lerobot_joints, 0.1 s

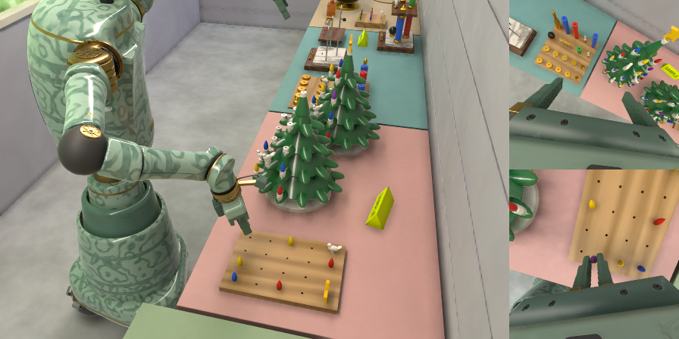R joints 98 86 -116 114 84 -56 40, 428 -432 88, 31 6 -95, 17 -99 -1, 12. L joints 133 50 -108 95 118 -87 67, 598 278 404, 50 -4 -87, -6 -100 1, 110. Torso joints 288. Base. Camera 399 -1304 901, 5 81 -59, 100 -6 -1
{"right_j1.pos": 98.2, "right_j2.pos": 86.2, "right_j3.pos": -116.4, "right_j4.pos": 114.1, "right_j5.pos": 84.3, "right_j6.pos": -55.7, "right_j7.pos": 40.5, "right_grip.pos": 11, "left_j1.pos": 133.0, "left_j2.pos": 49.8, "left_j3.pos": -108.1, "left_j4.pos": 95.4, "left_j5.pos": 117.9, "left_j6.pos": -86.9, "left_j7.pos": 67.2, "left_grip.pos": 100, "t1.pos": 287.9, "forward.pos": 0.0, "left.pos": 0.0, "turn_left.pos": 0.0}

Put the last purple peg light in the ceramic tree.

{"right_j1.pos": 101.1, "right_j2.pos": 84.0, "right_j3.pos": -112.8, "right_j4.pos": 115.5, "right_j5.pos": 91.6, "right_j6.pos": -62.2, "right_j7.pos": 34.5, "right_grip.pos": 6, "left_j1.pos": 133.0, "left_j2.pos": 49.8, "left_j3.pos": -108.1, "left_j4.pos": 95.4, "left_j5.pos": 117.9, "left_j6.pos": -86.9, "left_j7.pos": 67.2, "left_grip.pos": 100, "t1.pos": 287.8, "forward.pos": 0.0, "left.pos": 0.0, "turn_left.pos": 0.0}
